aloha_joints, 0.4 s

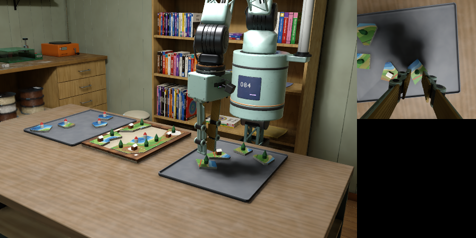R joints -11 57 90 -1 34 -65, 874 160 876, -1 -1 -100, 97 -24 -1, 32. Torso joints 239. Camera 1838 663 1298, -81 -51 -29, -54 84 2
[-0.190, 0.994, 1.570, -0.013, 0.592, -1.129, 0.18, 0.239]

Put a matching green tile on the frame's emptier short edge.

[-0.187, 0.993, 1.578, 0.004, 0.570, -1.152, 0.18, 0.239]
